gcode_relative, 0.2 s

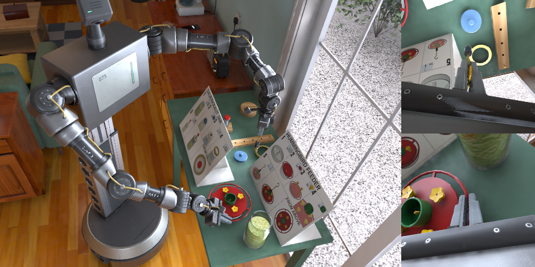R 683 41 37, 59 45 -68, 49 -86 -14, 5. L 586 427 215, 0 0 -100, -36 93 0, 5. Camera 941 -637 1324, -37 57 -73, 80 59 6

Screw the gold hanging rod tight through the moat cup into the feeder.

T1 G91 G1 X0.0 Y0.0 Z0.0 A0.0 B0.0 C0.0 S0.4
T2 G91 G1 X4.8 Y-41.6 Z2.8 A-0.2 B0.3 C-6.0 S0.0
